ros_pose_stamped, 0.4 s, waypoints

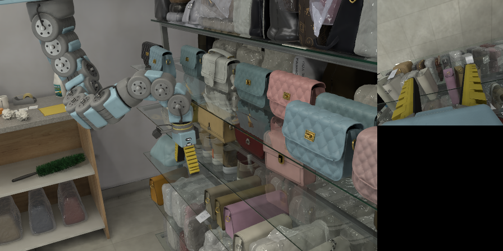R 393 -423 1115, 0 0 -100, 0 100 0, 92. Base. Camera -53 -1652 1712, 33 88 -33, 92 -38 -10
pose: {position: {x: 0.3926, y: -0.4230, z: 1.1148}, orientation: {x: 0.000, y: 1.000, z: 0.000, w: 0.001}}
gripper: {position: 0.0919}
base: {forward: 0.0000, left: 0.0000, turn_left: 0.000}

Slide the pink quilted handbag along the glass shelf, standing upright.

pose: {position: {x: 0.3927, y: -0.4230, z: 1.1413}, orientation: {x: 0.000, y: 1.000, z: 0.000, w: 0.000}}
